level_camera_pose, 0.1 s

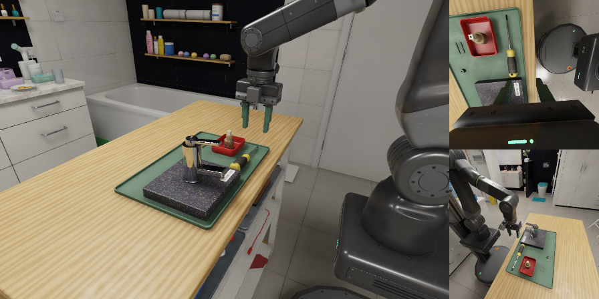R 93 258 637, 0 100 0, 89 0 -46, 50. Base. Camera 419, 1 47 88, 100 -3 0
R523565409500600500589500454050 B500500500

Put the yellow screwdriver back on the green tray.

hold
